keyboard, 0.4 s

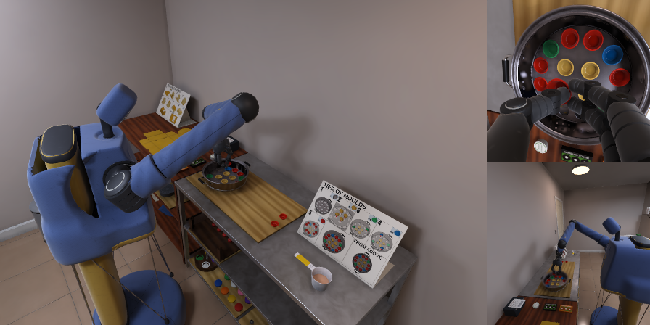R -87 946 1537, 18 97 15, -73 23 -64, 0, tips 0 -9 176, 15 9 178, -15 8 178. Base. Camera 1093, 1 52 85, 100 -2 0

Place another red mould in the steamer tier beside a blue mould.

> a43 f13 w76 q8
